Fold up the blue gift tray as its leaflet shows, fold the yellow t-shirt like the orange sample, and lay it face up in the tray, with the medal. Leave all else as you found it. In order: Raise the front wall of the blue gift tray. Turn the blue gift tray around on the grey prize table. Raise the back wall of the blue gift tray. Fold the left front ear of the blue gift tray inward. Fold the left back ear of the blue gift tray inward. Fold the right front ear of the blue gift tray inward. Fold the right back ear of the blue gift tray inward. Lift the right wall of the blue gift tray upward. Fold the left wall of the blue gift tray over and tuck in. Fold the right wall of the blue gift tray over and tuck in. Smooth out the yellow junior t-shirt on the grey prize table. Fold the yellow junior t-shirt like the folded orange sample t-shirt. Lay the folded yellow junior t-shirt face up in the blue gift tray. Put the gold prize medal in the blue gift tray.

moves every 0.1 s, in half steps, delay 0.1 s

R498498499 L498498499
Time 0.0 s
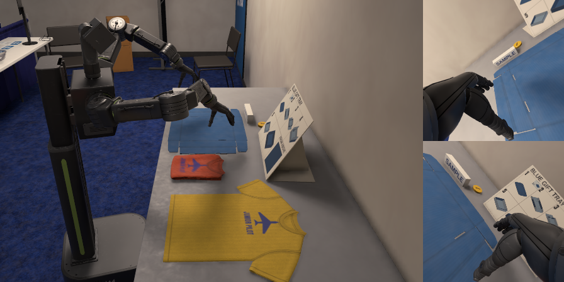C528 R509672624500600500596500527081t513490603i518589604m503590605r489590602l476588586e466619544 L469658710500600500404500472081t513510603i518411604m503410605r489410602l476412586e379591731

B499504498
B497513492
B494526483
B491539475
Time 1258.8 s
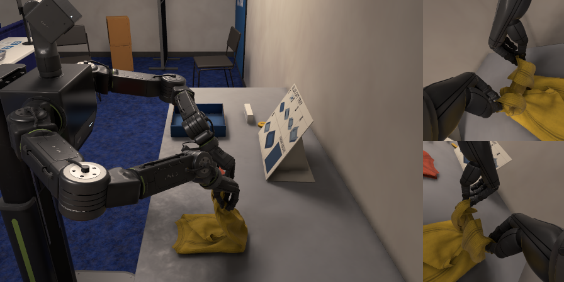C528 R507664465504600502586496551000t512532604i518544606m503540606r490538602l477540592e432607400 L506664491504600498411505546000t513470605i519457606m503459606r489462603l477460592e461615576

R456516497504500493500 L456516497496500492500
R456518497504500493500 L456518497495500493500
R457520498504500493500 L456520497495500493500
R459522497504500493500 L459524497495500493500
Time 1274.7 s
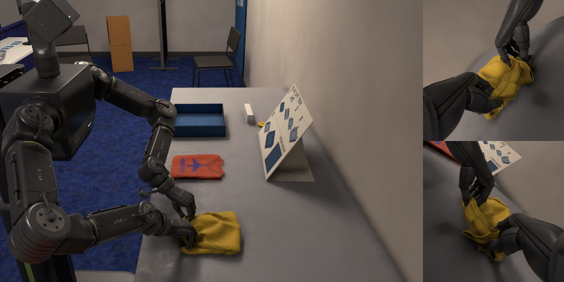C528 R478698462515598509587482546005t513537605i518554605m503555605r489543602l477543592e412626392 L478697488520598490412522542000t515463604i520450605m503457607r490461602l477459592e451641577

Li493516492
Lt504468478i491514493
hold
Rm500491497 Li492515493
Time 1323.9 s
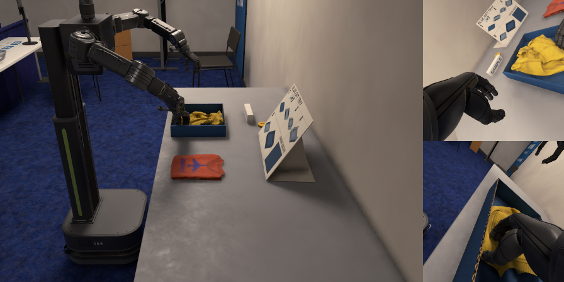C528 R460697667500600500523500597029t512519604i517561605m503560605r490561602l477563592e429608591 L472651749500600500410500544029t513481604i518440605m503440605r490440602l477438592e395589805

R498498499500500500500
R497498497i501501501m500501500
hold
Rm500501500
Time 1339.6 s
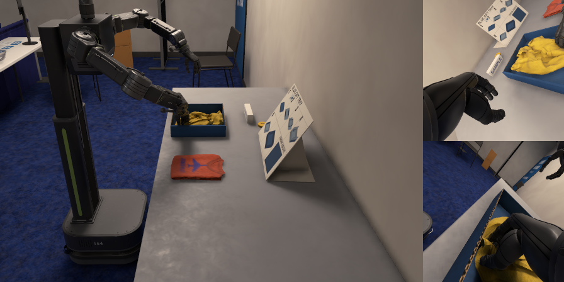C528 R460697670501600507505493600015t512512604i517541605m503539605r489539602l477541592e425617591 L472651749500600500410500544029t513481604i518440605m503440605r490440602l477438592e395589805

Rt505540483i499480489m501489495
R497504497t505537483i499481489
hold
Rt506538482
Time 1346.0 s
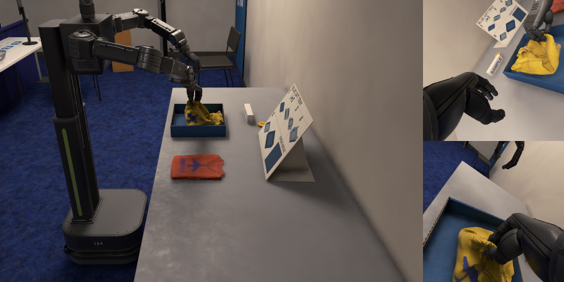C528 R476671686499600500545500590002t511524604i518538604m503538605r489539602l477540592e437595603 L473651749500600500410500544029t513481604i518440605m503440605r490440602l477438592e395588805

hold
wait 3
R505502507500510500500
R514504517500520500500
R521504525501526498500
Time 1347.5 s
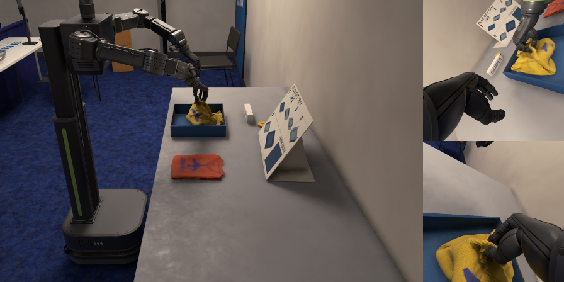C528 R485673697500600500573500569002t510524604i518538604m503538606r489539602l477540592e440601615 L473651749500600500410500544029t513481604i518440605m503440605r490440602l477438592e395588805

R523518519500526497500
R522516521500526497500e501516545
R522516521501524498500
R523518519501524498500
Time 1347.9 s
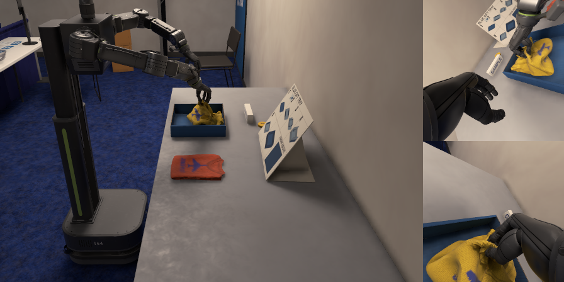C528 R489677700500600500582500557002t509524604i518537604m503539606r489540602l477540592e440605622 L473651749500600500410500544029t513481604i518440605m503440605r490440602l477438592e395588805

R522518518501524498500
R521522515500524500500
R521524512498522499500
R522524511498522499500
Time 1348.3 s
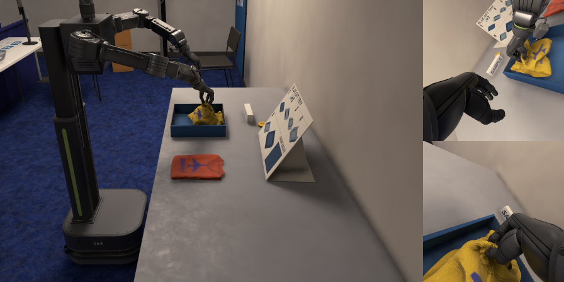C528 R494680704500600500590500544001t509524604i518537604m503539606r489540602l477540592e439608630 L473651749500600500410500544029t513481604i518440605m503440605r490440602l477438592e395588805

R521524512501522498500
R521524512501522498500
R519526511501520498500e482536550
R519526508500520497500t509538481e476540548
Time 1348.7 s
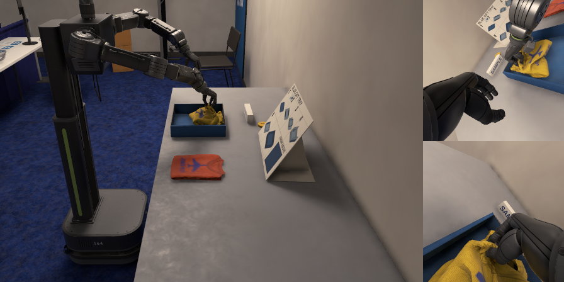C528 R498686707500600500595500531001t508524604i518537604m503539606r489540602l477540592e437613640 L473651749500600500410500544029t513481604i518440605m503440605r490440602l477438592e395588805

R516528503500518497500e476542548
R510520500498514499500e479528537
hold
R498502499
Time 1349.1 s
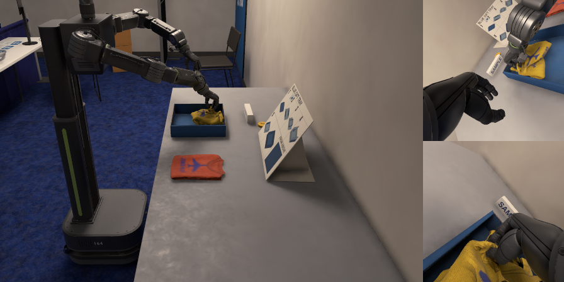C528 R501689707500600500597500523001t508524604i518537604m503539606r489540603l477540592e434618645 L473651749500600500410500544029t513481604i518440605m503440605r490440602l477438592e395588805

R497500497501500498500
hold
hold
R498502499503500490500t509537482i497482489
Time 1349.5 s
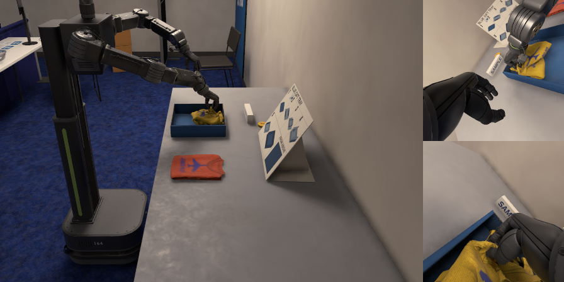C528 R501690707500600500597500523001t508524604i518537604m503539606r489540603l477540592e434619646 L473651749500600500410500544029t513481604i518440605m503440605r490440602l477438592e395588805

R498504499507498480500t508529489i499491495m501496496r500504501l498505501e494522482
R498502499505498481500t506510498i500509501m500514501r500514501l497514501
Rt505493501i500519502m500517499r499521501l499519500
R497498497501500496500t505489501i501521500m499518499r501514499l501517499
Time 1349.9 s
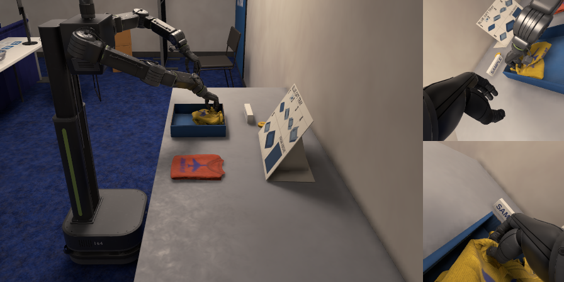C528 R501690708509600502597491523005t509528603i517544605m504547606r489549604l475549593e433621643 L473651749500600500410500544029t513481604i518440605m503440605r490440602l477438592e395588805

Rt503487501i501519499m500513499r501507498
Rt501494500i500509499m500507499r501503499l501505499
Rt500499500i500502500m500502500
Rr500502500
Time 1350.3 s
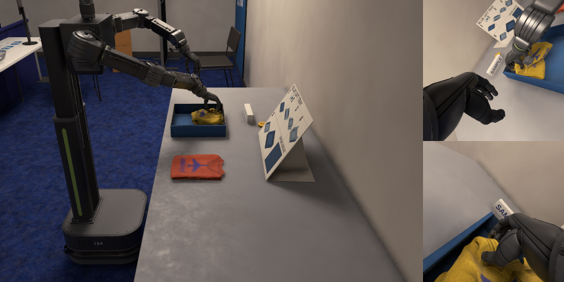C528 R501690708510599503597490523034t513516604i518564605m504562605r489561602l477563592e433622642 L473651749500600500410500544029t513481604i518440605m503440605r490440602l477438592e395588805

Ri500498500l500501500
Ri500499500
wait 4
R497476497499500502500e502500494 L495498491
R500452497e506494487 L490498484
R500434497499500504500 L488498477
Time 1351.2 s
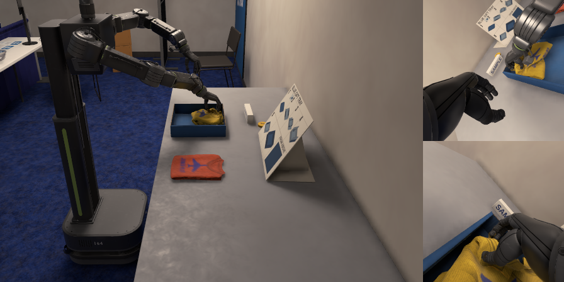C528 R501688708510600502597490523033t513517604i518562605m503562605r489562602l477564592e434621641 L472651748500600500410500544029t513481604i518440605m503440605r490440602l477438592e395589805

R499432494499500504500 L486498476
R490438487501498506500 L486498476
R481444476499494504500 L486498476
R471450466498492506500 L489498473
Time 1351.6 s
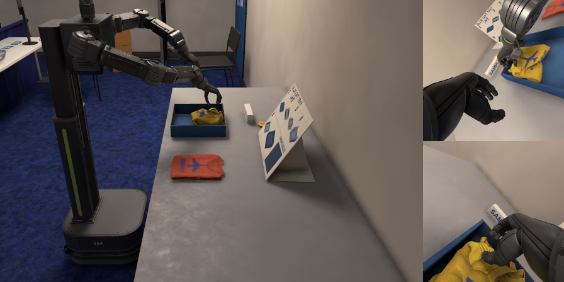C528 R501679707507600502597492523033t513517604i518562605m503562605r489562602l477564592e435618637 L471651745500600500410500544029t513481604i518440605m503440605r490440602l477438592e396589804

R466454459498490506500 L490498471
R463456457499490507500 L492498472
R463458457499488507500 L492498472
R463458457498488506500 L493500474
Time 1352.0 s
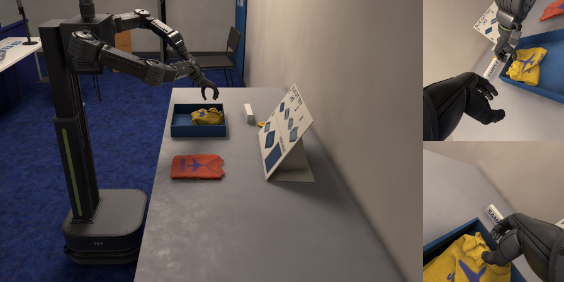C528 R495669700504600501596496529033t513517604i518562605m503562605r489562602l477564592e437614623 L469651740500600500410500544029t513481604i518440605m503440605r490440602l477438592e398589803

R463458457498490506500 L493500474
R462462455498490506500 L493498474
R462466452499490504500e495478441 L492498472
R461474450499492504500e490480437 L492498472
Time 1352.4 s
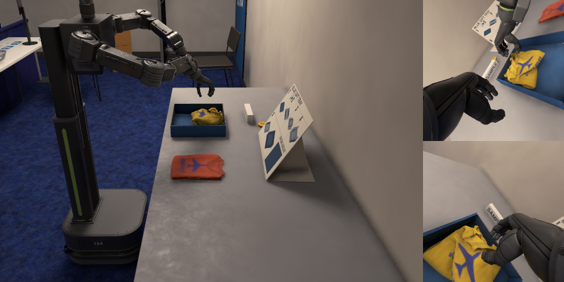C528 R489663693502600500594499535033t513517604i518562605m503562605r489562602l477564592e437611612 L468651736500600500410500544029t513481604i518440605m503440605r490440602l477438592e400589802

R459480446500494503500e486484436 L492498472
R458486444500494503500 L492498472
R458486444500494503500 L493498474
R458486444500494500500 L493498474
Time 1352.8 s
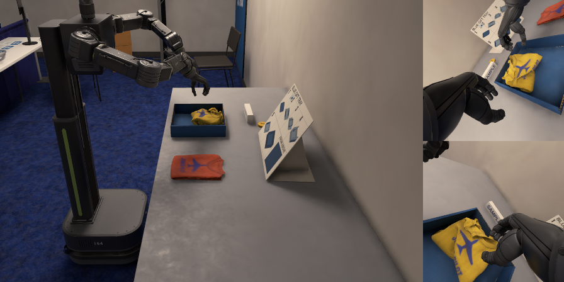C528 R483659683501600500592499539033t513517604i518562605m503562605r489562602l477564592e434609601 L467651731500600500410500544029t513481604i518440605m503440605r490440602l477438592e403590801

R458486444500494500500 L493498474
R458488444500494500500 L493500474
R458488444500492503500 L493500474
R458488444 L492500472
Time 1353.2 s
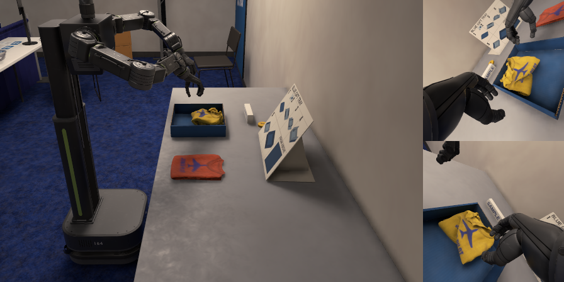C528 R476657674501600500591499542033t513517604i518562605m503562605r489562602l477564592e429607590 L467651727500600500410500544029t513481604i518440605m503440605r490440602l477438592e406590799

R458486444499494502500 L492498472
R458488444499494502500 L493498474
R460488448500494500500e464480449 L492498475
R471492463 Le512496492
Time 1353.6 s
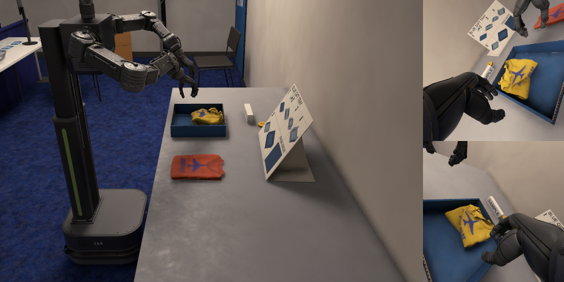C528 R470655666501600500589499545033t513517604i518562605m503562605r489562602l477564592e424606583 L466651723500600500410500544029t513481604i518440605m503440605r490440602l477438592e408591797

L496498492
R494498495500498503500
hold
hold
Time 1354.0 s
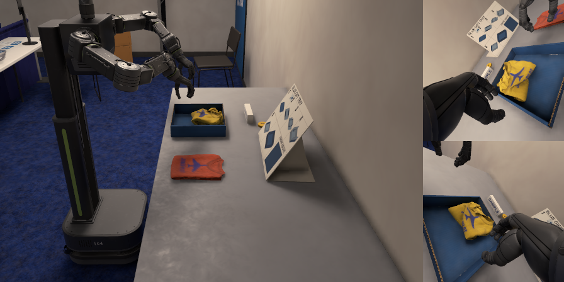C528 R467654661500600500588500547033t513517604i518562605m503562605r489562602l477564592e420604578 L465651721500600500410500544029t513481604i518440605m503440605r490440602l477438592e409590796

hold
R495512506500500497500t500497500i500503500m500503500r500504500l500504500 L496510492498500499500t500503500i500497500m500496500r500496500l500497500
R494526513501500496500t500494500i500506500m500506500r500506500l500505500 L496522486498500496500t500507500i500493500m500493500r500493500l500493500
R495536519m500505500l500505500 L495532481t500506500
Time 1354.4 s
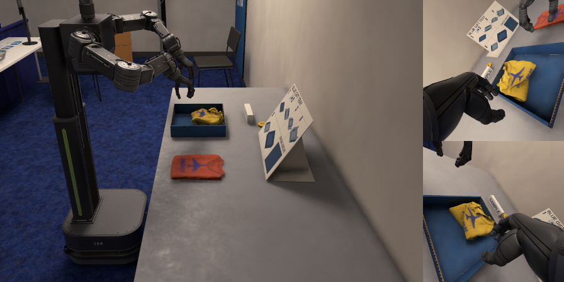C528 R467654661500600500588500548034t513516604i518563605m503563605r489563602l477565592e420604578 L465651721500600500410500544030t513482604i518440605m503440605r490439602l477438592e409590796

R495538522501500496500 L495534481498498496500
R495538522501500496500 L495534481498498496500
R492538522502500494500 L495534481498500496500
R492536522 L494534479498500496500
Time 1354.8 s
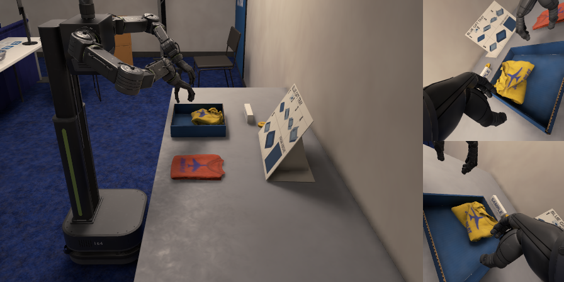C528 R466662665503600501588497547044t513511604i518568605m503568605r489568602l477570592e421610582 L465658717502600499410503543042t513488604i518433605m503433605r490433602l476431592e412595794

R491538521504500495500 L495532478498500496500
R493538520 L495532478498500496500
R493538520503500497500 L495534481498500496500
R493538520501500496500 L495534481497500495500
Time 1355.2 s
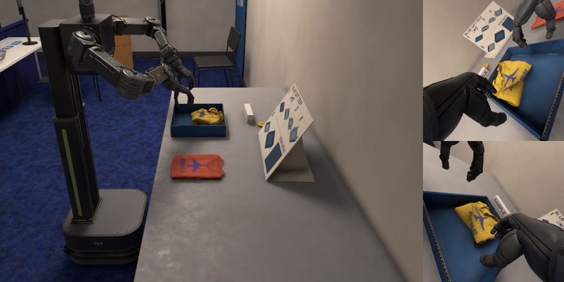C528 R465668669505600502588495547044t513511604i518568605m503568605r489568602l477570592e422614584 L465663714504600498410505543042t513488604i518433605m503433605r490433602l476431592e413599792

R493538520502500494500 L495532481e511522483
R492538519502500494500 L495532481498500496500e511522483
R494538516502500494500 L497532479498500496500e511524483
R495542512502500494500 L498534483497500495500e507526485
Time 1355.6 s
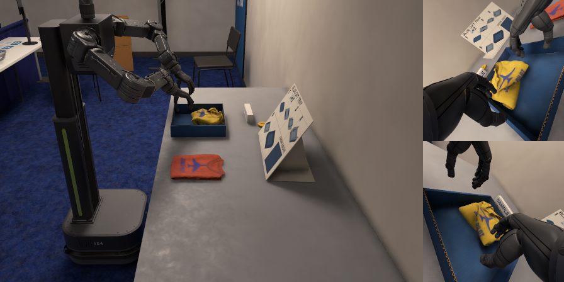C528 R464674672507600503588492547044t513511604i518568605m503568605r489568602l477570592e421619587 L465669710507600497410508543042t513488604i518433605m503433605r490433602l476431592e415603789

R496542507504500493500 L502534486496500492500e504528485
R496544505504500493500 L503536487496500492500e502532486
R496544505505500494500 L505536488496500492500
R496544505504500493500 L505536488496500492500
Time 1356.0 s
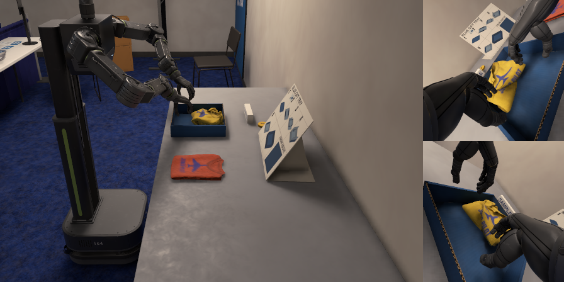C528 R464682674511599505587488547044t513511604i518568605m503568605r489568602l477570592e420624589 L465675708510599495410512543042t513488604i518433605m503433605r490433602l476431592e416608787

R498542506504500493500 L506536489496500492500
R505538504505500491500e490524509 L508536491496500492500
R512530502507500488500e489520507 L512534492495500491500
R521520499510500482500e486520504 L516530493495500491500
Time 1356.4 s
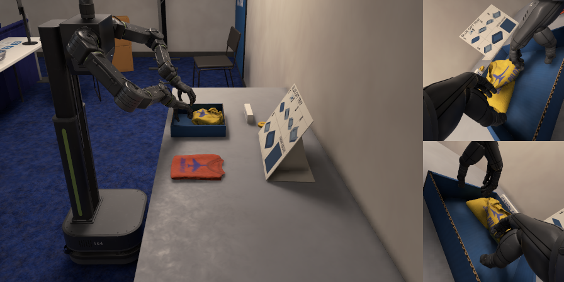C528 R464689675515599507587483547044t513511604i518568605m503568605r489568602l477570592e417629590 L467682706515599493411516542042t513488604i518433605m503433605r490433602l476431592e415614785

R531510500511500478500 L521528497495500488500
R537506499509500479500 L523528501495500488500
R540504499507500485500 L523528501496500489500
R543502499506500489500 L523528501
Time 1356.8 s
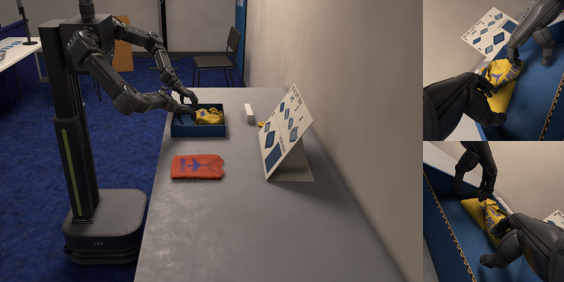C528 R470692675526596513584471546044t513511604i518568605m503568605r489568602l477570592e415632591 L471687705521597490412523542042t513488604i518433605m503433605r490433602l476431592e414619783

R540502499 L518530500
R528502497 L513520500
R514500499
R503498500501502498500 L500500500
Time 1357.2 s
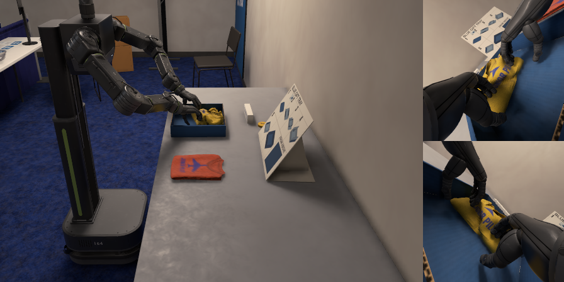C528 R477693675530594516583467545044t513511604i518568605m503568605r489568602l477570592e415633593 L474692705523597489413526542042t513488604i518433605m503433605r490433602l476431592e414622781

hold
hold
hold
R500502500 L500502500
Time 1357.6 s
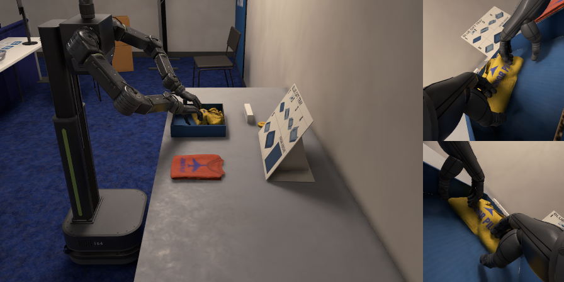C528 R477693676530594516583466544044t513511604i518568605m503568605r489568602l477570592e415634593 L475693705524597489413526542042t513488604i518433605m503433605r490433602l476431592e414623781

R502506501499500502500 L501506498499500502500
R503508503497498503500 L501508498500500503500
R504506501496498505500 L501508498
R504506501 L500508500
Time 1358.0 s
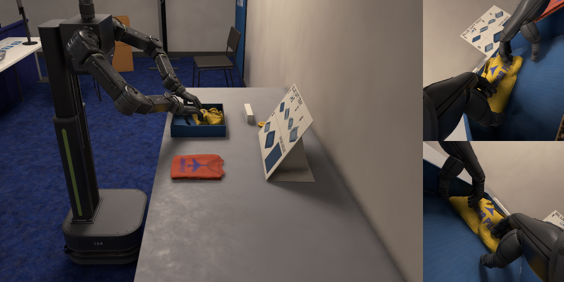C528 R478694676529594515583467545044t513511604i518568605m503568605r489568602l477570592e416634594 L475694705523597489413525542042t513488604i518433605m503433605r490433602l476431592e414623780

R504506501497500503500 L500508500502500501500
R504508501499500504500 L500508500
R504508501499500504500 L500508500500500503500
R504508501499500504500 L500510500500500503500
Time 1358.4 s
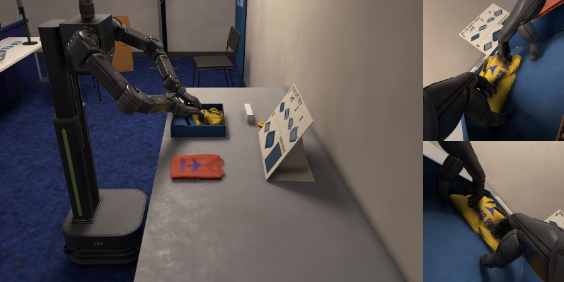C528 R479696676526595514584470546044t513511604i518568605m503568605r489568602l477570592e417633595 L475696705522597489412524542042t513488604i518433605m503433605r490433602l476431592e415624779

R504508501497500503500 L500508500
R502506501497500503500 L498506499502500501500
hold
Rt500501500
